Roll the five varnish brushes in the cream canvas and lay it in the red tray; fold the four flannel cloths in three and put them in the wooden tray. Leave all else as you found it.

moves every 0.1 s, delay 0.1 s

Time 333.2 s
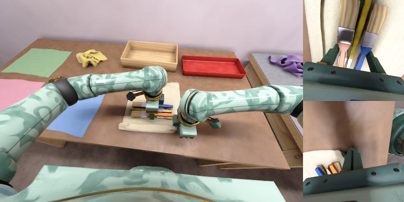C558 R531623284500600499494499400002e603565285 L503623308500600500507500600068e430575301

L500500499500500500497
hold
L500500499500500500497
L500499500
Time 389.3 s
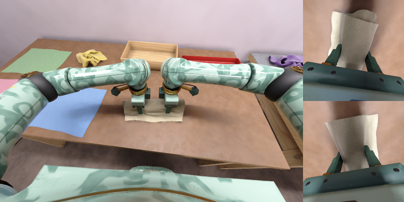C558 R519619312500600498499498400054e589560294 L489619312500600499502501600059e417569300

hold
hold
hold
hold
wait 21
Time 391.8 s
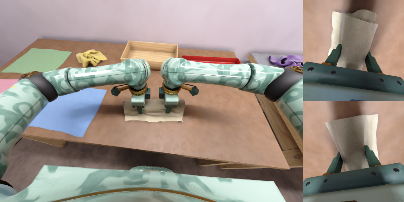C558 R519619312500600498499498400054e589560294 L489619312500600499502501600059e417569300

hold
hold
hold
hold
R500499500500501500497
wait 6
R500496500 L500496500
R500491500 L500492500
R500485500 L501486501501501500500
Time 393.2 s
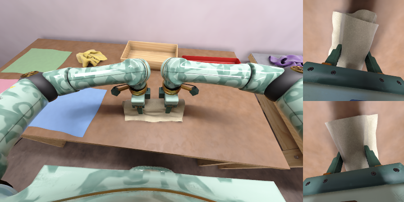C558 R519618312500600498498498400053e589559294 L489618312500600499502501600058e417568301

R500481501501501500500 L501482502502501500500
R500476504502502499500 L501476505502501500500
R500472507503502499500 L500472508502502500500e501484506
R500469510503502500500 L501470512503503500500
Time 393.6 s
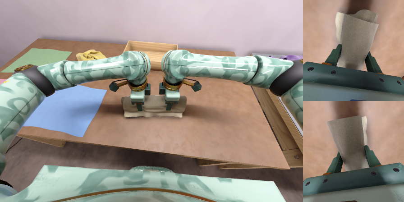C558 R519610313500600500497500400053e589552296 L489610313500600502504498600058e417562303

R501469513503502500500 L501470515503503500500
R502469518503502500500 L502469519503502500500
R501470521503503500500 L501471522503502500500
R501472524 L501473526502502500500
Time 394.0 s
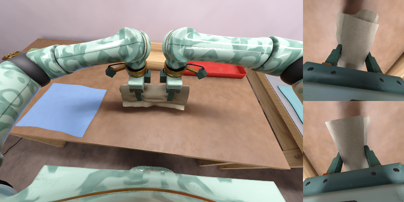C558 R519597320501600504494504400053e588543297 L490598320501600506507494600058e419553305

R502475526502502500500 L501475528502502500500
R502478527502502500500 L501479528502502500500
R502481526502501500500 L501482526502502500497
R502485522502501500500e492497502 L500486522e508497502
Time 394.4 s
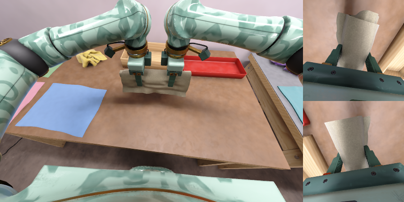C558 R520587330501600507491507401053e585537298 L491588332501600509509491599058e422548307

R502489517 L500490517501501500500
R501494510 L500494510
hold
hold
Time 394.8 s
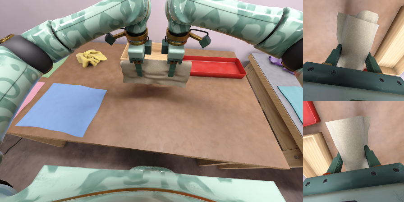C558 R520584337501600508491508401053e583537298 L491584338502600509510491599058e424547307

R501499499 L499500499501500500500
hold
hold
hold
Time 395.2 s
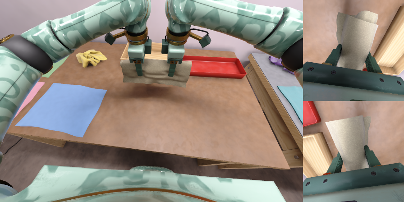C558 R520584337501600508491508401053e583537298 L491584338502599510510490599058e424547307

hold
hold
hold
hold
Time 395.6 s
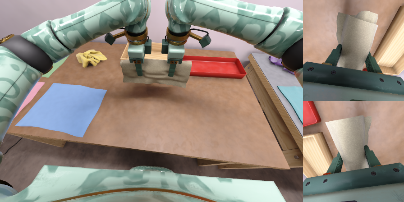C558 R520584337501600508491508401053e584537298 L491584338502599510510490599058e424547307

hold
B500497500
B500490500
B501480500
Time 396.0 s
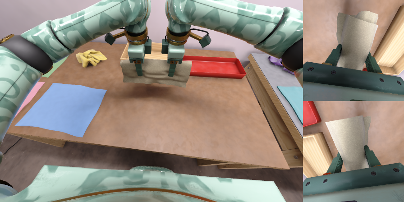C558 R520584337501600508491508401053e584537298 L491584338502599510510490599058e424548307

B502469500
L502500499 B502459500
B502452501
B502445501
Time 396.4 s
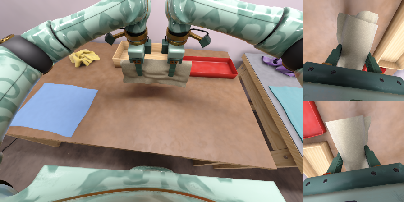C558 R520584337501600508491508401053e584537298 L491584338502599510510490599058e424548307

B502439501
B503435500
B503433500
B503433500
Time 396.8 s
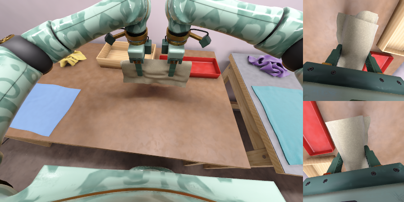C558 R520584337501600508491508401053e580537298 L491584338502599510510490599058e420548307

B502436501
B502439501
B502444500
B502450500
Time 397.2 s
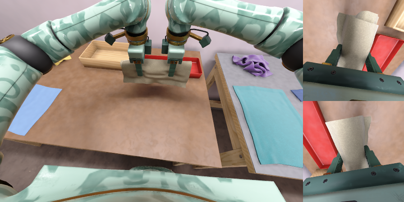C558 R520584337501600508491508401053e581537298 L491584338502599510510490599058e421548307

B502458500
B502468500
B501478500
B500489500
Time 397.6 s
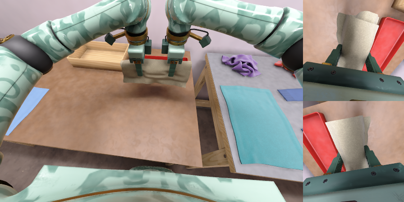C558 R520584336500600508491508401053e583537298 L491585338502599510510490599058e423548307

hold
hold
hold
R501499500500500499497
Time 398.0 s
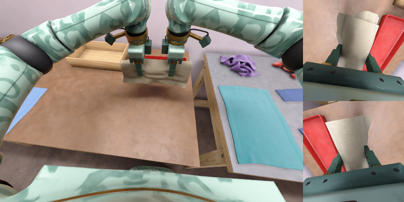C558 R520584336501600508491508401053e584537298 L491585338502599510510490599058e424548307

hold
hold
R500499499
hold
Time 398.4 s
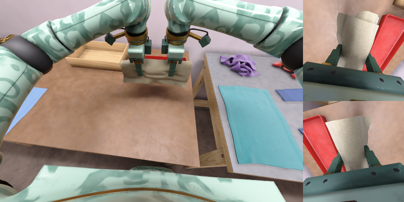C558 R520584337502600508491508401053e583537298 L491585338502599510510490599058e424548307

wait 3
L500499499500500500500
R500502500 L500502499e499497501
R500510500e501502502 L500509500e496496503
R500518500499500500500e503507505 L500518500e495499506
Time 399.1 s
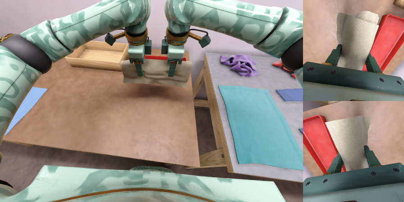C558 R520585336502600508491508401053e583537298 L491585338502599510509490599058e423546307

R500524500e504513507 L500525501e495505508
R500529500e504518508 L500529500499500500500e495510508
R500526500e504517507 L500525500e496512508
R500521499e503516507 L500521499e497512508
